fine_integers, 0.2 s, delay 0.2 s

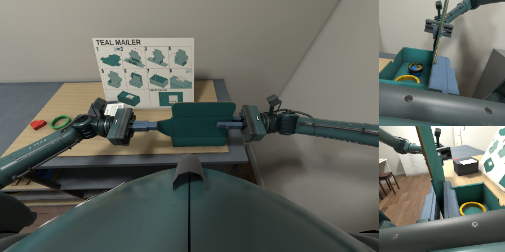R 389 -99 165, 1 100 1, 100 -1 7, 8. L 375 109 165, 1 -100 1, -100 -1 -7, 0. Base. Head 0 52. Camera 104 0 510, 62 0 -79, 0 -100 0
38896,-9892,16470,-11779,-12495,-12698,766,37463,10900,16500,11736,-12526,12686,0,0,0,0,-4,9062

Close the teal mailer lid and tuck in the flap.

38912,-9914,16439,-11754,-12496,-12681,41,42377,7977,15431,11720,-12605,12648,0,1,6,5,-4,9062
